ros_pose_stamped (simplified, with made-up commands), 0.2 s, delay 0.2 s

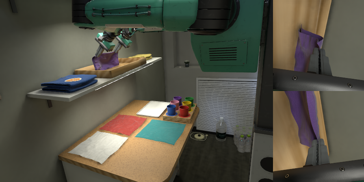R 771 -227 506, 71 4 -71, 71 4 71, 2. L 766 -34 506, 71 4 -71, 71 3 71, 2. Base. Camera -31 801 601, 52 -80 -30, -85 -52 -10
right_pose: {position: {x: 0.7711, y: -0.2268, z: 0.5063}, orientation: {x: 0.636, y: 0.670, z: 0.278, w: 0.263}}
right_gripper: {position: 0.0019}
left_pose: {position: {x: 0.7660, y: -0.0345, z: 0.5062}, orientation: {x: 0.636, y: 0.670, z: 0.279, w: 0.261}}
left_gripper: {position: 0.0019}
base: {forward: 0.0000, left: 0.0000, turn_left: 0.000}

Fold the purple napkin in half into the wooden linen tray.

right_pose: {position: {x: 0.7466, y: -0.2270, z: 0.4834}, orientation: {x: 0.636, y: 0.670, z: 0.278, w: 0.263}}
right_gripper: {position: 0.0000}
left_pose: {position: {x: 0.7423, y: -0.0359, z: 0.4837}, orientation: {x: 0.636, y: 0.670, z: 0.279, w: 0.261}}
left_gripper: {position: 0.0000}
base: {forward: 0.0000, left: -0.0002, turn_left: 0.000}
